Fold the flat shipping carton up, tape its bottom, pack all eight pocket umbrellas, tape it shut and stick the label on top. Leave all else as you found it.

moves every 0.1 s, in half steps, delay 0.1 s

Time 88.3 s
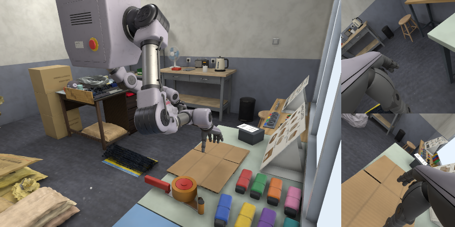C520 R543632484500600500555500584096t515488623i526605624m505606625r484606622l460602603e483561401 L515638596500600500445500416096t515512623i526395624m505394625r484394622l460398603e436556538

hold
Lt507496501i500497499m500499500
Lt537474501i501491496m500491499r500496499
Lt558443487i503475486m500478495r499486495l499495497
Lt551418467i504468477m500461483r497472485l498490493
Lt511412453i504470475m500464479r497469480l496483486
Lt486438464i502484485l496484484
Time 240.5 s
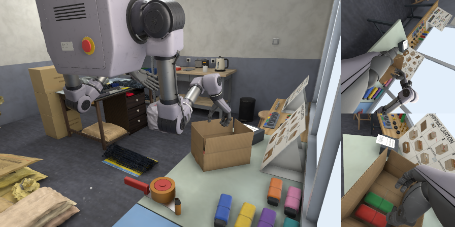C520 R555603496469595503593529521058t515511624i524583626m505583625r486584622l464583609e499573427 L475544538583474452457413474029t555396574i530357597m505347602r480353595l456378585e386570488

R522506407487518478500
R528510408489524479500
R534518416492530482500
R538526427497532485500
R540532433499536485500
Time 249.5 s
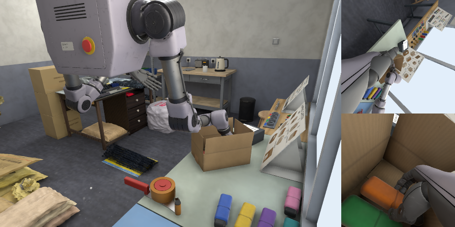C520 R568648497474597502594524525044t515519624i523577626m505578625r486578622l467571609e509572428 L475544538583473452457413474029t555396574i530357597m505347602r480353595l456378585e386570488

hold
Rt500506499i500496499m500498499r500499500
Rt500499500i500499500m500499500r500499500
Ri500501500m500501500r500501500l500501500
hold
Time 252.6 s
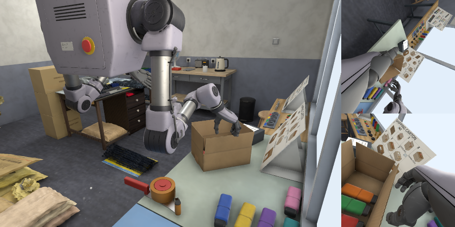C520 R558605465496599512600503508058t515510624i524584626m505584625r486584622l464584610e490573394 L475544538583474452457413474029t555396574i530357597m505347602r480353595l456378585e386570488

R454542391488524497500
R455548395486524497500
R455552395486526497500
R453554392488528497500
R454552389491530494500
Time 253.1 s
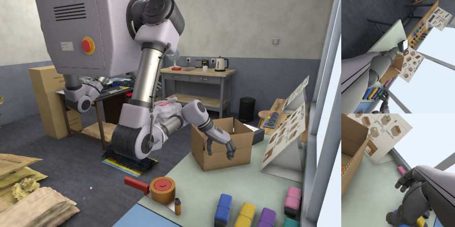C520 R547616439500600504599500487058t515510624i524584626m505584625r486584622l464584610e473564374 L475544538583474452457413474029t555396574i530357597m505347602r480353595l456378585e386570488

R458548389496532489500
R461542394501530488500
R467532406505524487500
R477520433507516489500
R489510469
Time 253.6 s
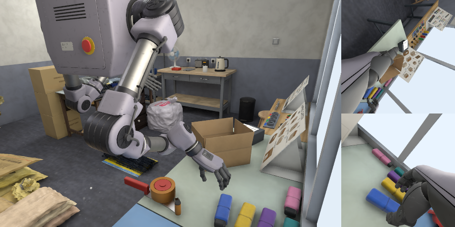C520 R536627410510599501592491462058t515510624i524584626m505584625r486584622l464584610e463551359 L475544538583474452457413474029t555396574i530357597m505347602r480353595l456378585e386570488

R499502496
R501500502
hold
R509522496t500498500i500501500m500502500r500502500l500502500
R529564492
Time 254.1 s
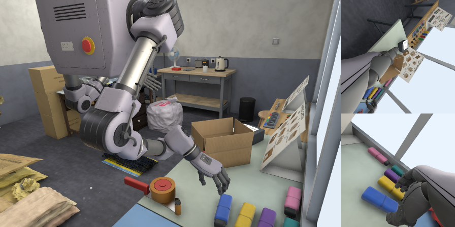C520 R535629406512599502591490459058t515510624i524584626m505584625r486584622l464584610e462548357 L475544538583474452457413474029t555396574i530357597m505347602r480353595l456378585e386570488

R540588487l500501500
R538590486i500501500
R525576491500502500500
R511560496
R502538499
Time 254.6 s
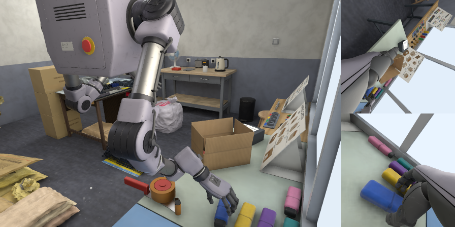C520 R543650404513599502590490458061t515509624i524585626m505585625r486586622l464586610e476556360 L475544538583474452457413474029t555396574i530357597m505347602r480353595l456378585e386570488

hold
R498502500
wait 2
R500500500
Rt500502500i500499500m500498500r500498500l500499500
Rt500506500i500495500m500495500r500495500l501495500
Rt500509500i499492500m500491500r501492500l502492500
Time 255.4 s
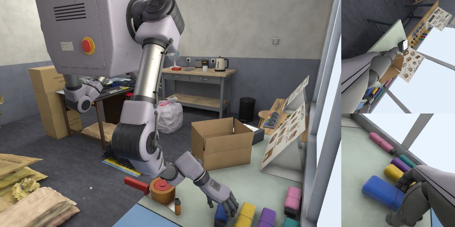C520 R543654404512599502590490458060t515509624i524585626m505585626r486585622l464585610e477558362 L475544538583473452457413474029t555396574i530357597m505347602r480353595l456378585e386570488

Rt500511500i499490500m500489500r501489500l502491500
Rt500511500i499489500m500488500r501489500l502491500
Rt501500500i500500499m500501500r500496500l501497500
Rt501506499i500500499m500502499r500499500
Rt501512498i500498499m500501499r500498499
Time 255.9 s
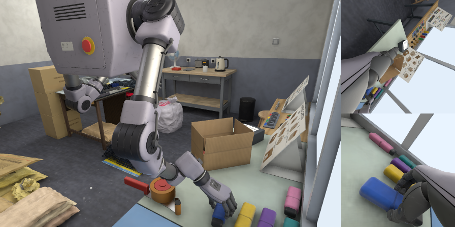C520 R543654403512599502590490458046t515516625i523577625m505577626r487576622l466573610e477558362 L475544538583473452457413474029t555396574i530357597m505347602r480353595l456378585e386570488

Ri500496500m500498499r500498499
Rt500513498i499493499m500495499l500499500
Ri499492499r500498500l501497500
hold
R500502500
hold
R500498500
R500484500
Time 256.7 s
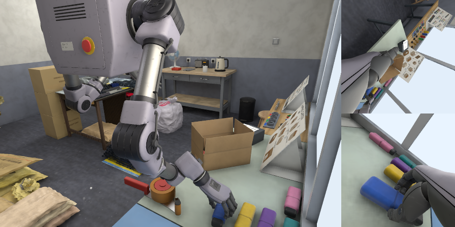C520 R543654404512599502590490458044t515518624i523577625m505577625r487577622l467571610e477558362 L475544538583474452457413474029t555396574i530357597m505347602r480353595l456378585e386570488

R500464500
R500442500
R503430503500498498500
R518432521502494492500
R535434543501490486500
